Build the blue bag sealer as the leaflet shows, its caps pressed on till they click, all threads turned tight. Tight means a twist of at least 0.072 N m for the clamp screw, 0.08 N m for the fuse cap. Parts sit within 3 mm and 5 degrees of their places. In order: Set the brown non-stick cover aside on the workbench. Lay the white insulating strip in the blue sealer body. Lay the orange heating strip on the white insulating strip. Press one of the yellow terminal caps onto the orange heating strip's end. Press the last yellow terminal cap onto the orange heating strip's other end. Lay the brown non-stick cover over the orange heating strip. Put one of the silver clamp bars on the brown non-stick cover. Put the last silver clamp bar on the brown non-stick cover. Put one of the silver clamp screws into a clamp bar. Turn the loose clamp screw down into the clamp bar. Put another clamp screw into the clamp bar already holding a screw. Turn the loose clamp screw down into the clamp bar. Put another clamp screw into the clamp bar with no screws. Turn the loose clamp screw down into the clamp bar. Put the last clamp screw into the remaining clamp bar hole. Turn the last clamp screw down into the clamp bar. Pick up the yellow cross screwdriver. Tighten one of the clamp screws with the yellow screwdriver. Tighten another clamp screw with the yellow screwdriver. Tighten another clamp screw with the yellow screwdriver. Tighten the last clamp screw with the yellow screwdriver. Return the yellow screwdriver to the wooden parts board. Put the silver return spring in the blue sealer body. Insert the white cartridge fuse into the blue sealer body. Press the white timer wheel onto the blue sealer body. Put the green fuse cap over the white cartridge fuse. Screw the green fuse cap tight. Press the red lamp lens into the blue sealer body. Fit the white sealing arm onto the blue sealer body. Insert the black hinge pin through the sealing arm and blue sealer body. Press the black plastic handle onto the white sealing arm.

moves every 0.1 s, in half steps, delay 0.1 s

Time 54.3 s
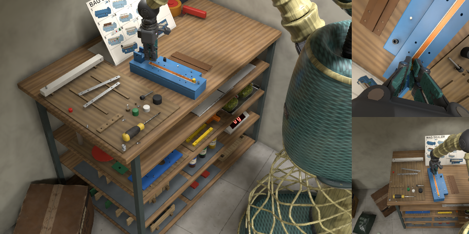C544 R474792645501600501476501403007e548641622

hold
hold
hold
R499502498
R499506498
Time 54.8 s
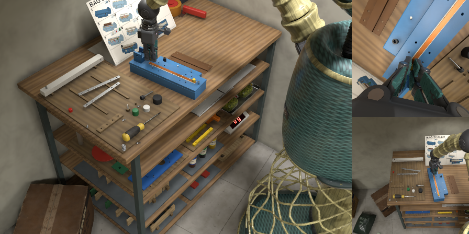C544 R474792645501600501476501403007e548642622

R499508498
R500506498500498502500
R500506500
R502506500
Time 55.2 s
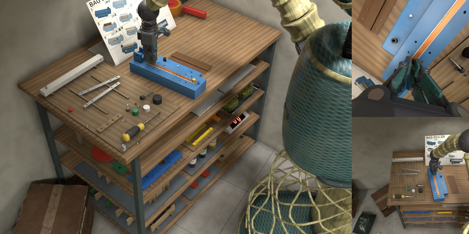C544 R474794645500600500477500403007e547642622

R500508500
R500508500
R500506498
R500504498
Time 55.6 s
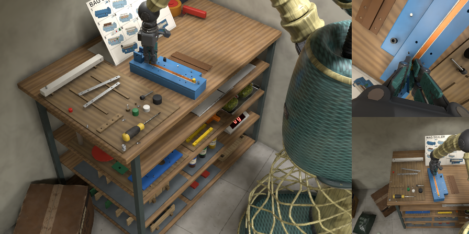C544 R474796645500600500477500403007e546643623

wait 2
R500504500
R500506500
R500512500
R500518500
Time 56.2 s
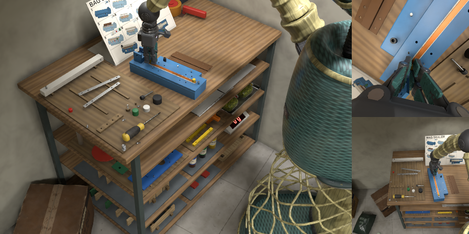C544 R474796645500600500477500403007e546644623

R500526500
R500532500
R500532498
R500534498
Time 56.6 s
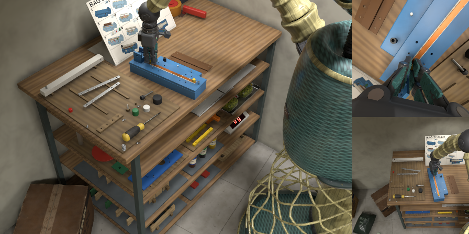C544 R474796645500600501477501403007e545644623

hold
hold
R500530500
R500524500
R500514498
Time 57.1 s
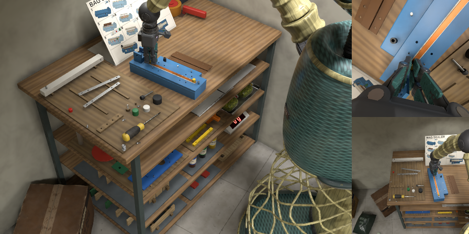C544 R474796645500600501477501403007e545644623

R500504498
R500498498
R500494498
hold
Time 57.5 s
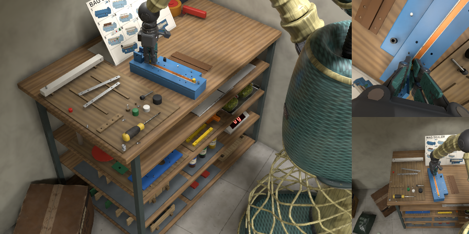C544 R474796645500600501477501403007e546644623

R500492498
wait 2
R500492498500500500510
R500492498500500500506
hold
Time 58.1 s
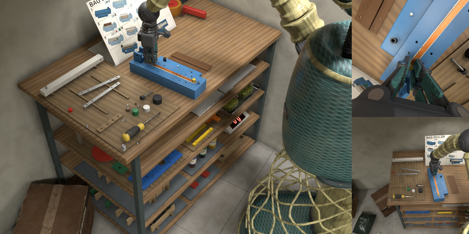C544 R474795645500600500477500403014e546643623

hold
hold
hold
hold
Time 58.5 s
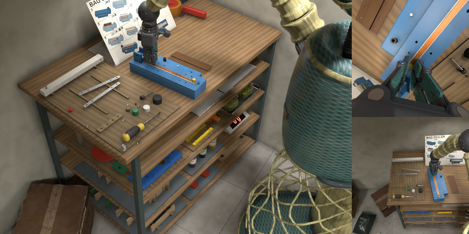C544 R474795645500600500477500403013e546643623

R500488498
R500476500500500500533
R500454500
R504438499
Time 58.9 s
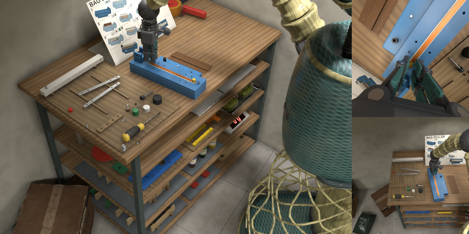C544 R474792645500600500477500403023e548642622

R512438503500504500500
R525454508500506498500
R546478520500510498500
R569492530500516500500
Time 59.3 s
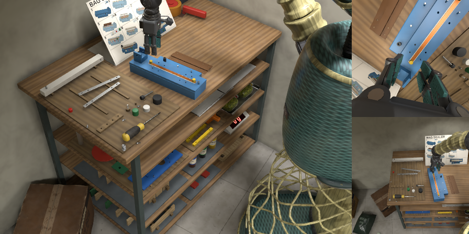C544 R479780647501600501473501404046e557634621

R590498535500520500500
R601498540500522500500
R605500543500524500500
R603506543500524498500
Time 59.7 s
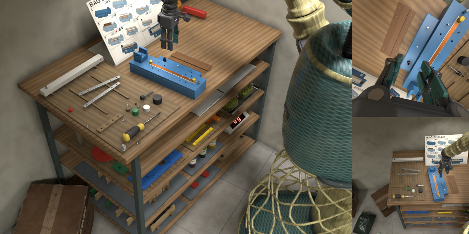C544 R497780655500600500460500408046e566630623

R593518538500520498500
R578530532500518498500
R554550522500514498500
R533566515
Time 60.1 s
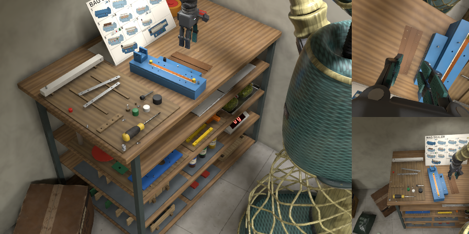C544 R515784663500600500447500415046e574627627

R515570506502502499500
R503562503
R500544500
R500526498500500500500
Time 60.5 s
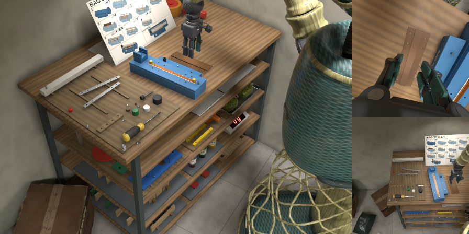C544 R518798665501600501445501416046e566633633

R500510498
hold
hold
hold
R500506500500500500488
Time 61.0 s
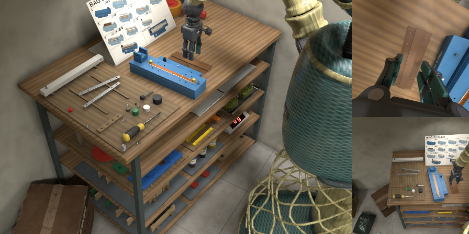C544 R518801664501600501445501416046e563635635

R500516500
R500530500
R500538500500502500500
R500536498
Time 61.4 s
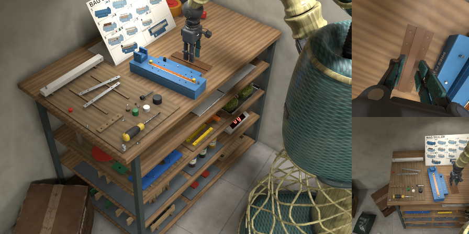C544 R518805664501600500445501417034e561637637

R500528498
R502514499
hold
hold
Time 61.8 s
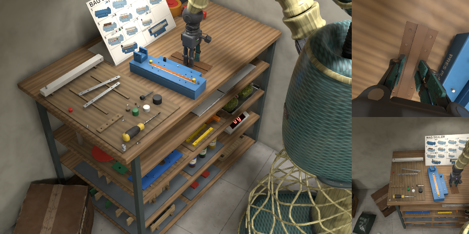C544 R518810664501600500444501417034e557641639

R500498500500500500482
hold
hold
hold
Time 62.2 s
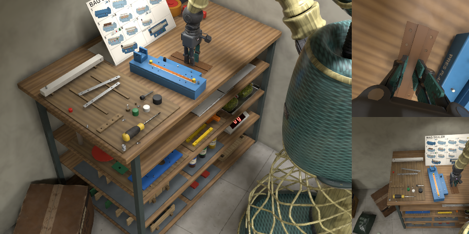C544 R518810665501600500444501417022e557641639

hold
R500500498500500500493
R500500498500500500504
hold
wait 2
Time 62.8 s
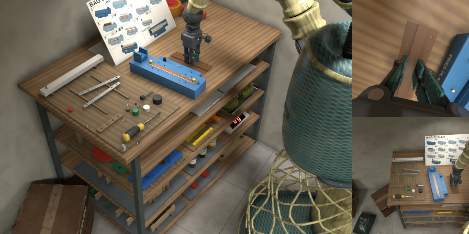C544 R518810664501600500444501417022e557641639

hold
R500492500
R498480500
R496460493
R490442481
R481428462
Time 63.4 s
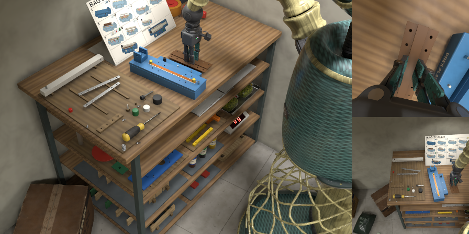C544 R518806664501600500444500417022e559638637

R467424442
R454438420
R447456408500498500500
R444476405
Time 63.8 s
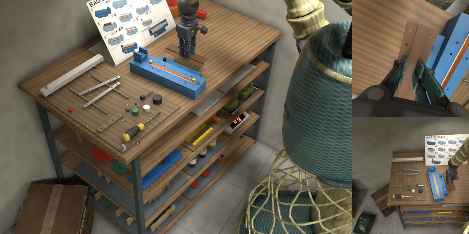C544 R512791652501600501444501417022e565630622

R447490408
R458498423
R469502445
R481510468
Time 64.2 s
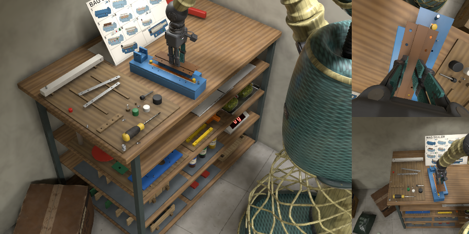C544 R501788633501600501445502417022e561629607

R491520485
R497518495
R500510500
R500502500500500500500
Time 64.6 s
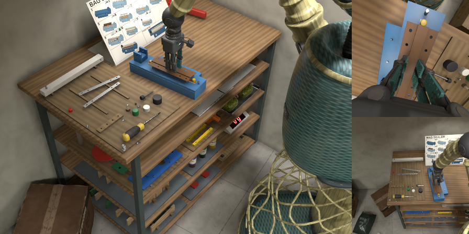C544 R498792628501600501445501417022e557631605

R500502500
hold
hold
hold
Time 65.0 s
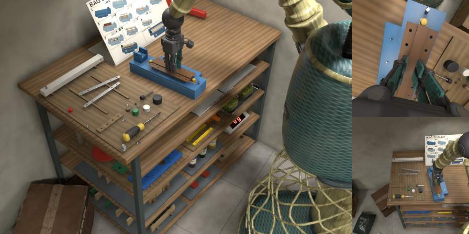C544 R498792629501600500445501417022e557632605

hold
R500500498
R500502498
R500502500
R500502500
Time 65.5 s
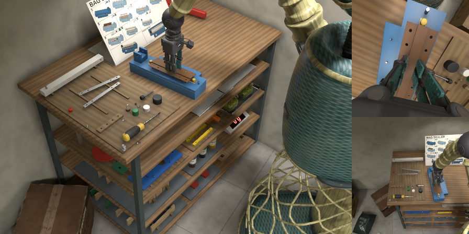C544 R498793628501600501445501417022e557632605

R500504500
R500508500
R500512500
R502514499
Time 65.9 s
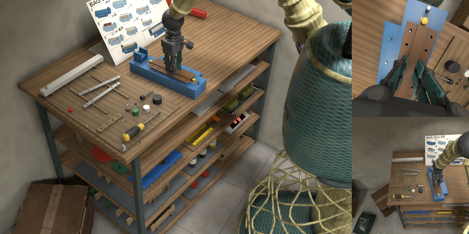C544 R498794629501600500445501417022e555633606

R502512499
R500506500
R500504500
hold
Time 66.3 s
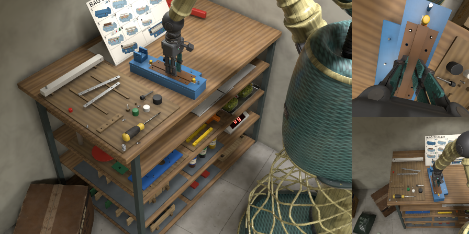C544 R498796629501600500445501417022e554634607

R500500498
hold
hold
R500498500500500500510
hold
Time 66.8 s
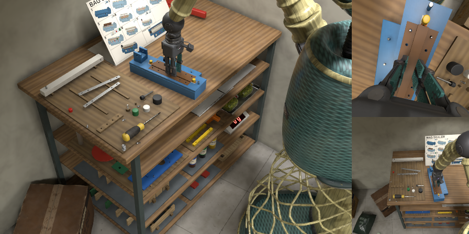C544 R498797629501600501445501416022e554634607

hold
hold
hold
hold
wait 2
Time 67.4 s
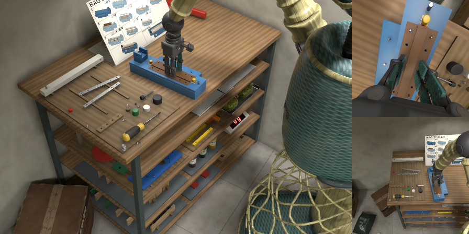C544 R498796629501600500445501416032e554634607

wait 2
R500482498500498500500
R495468497500496500505
R479472493500488500500
R460490486500476500500
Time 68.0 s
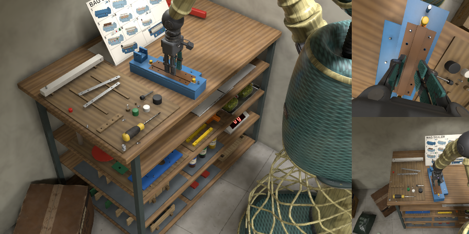C544 R497792628501600501447501415038e556632606

R431500478500460500500
R408502472500448500500
R393500467500440500500
R387500465500434500500
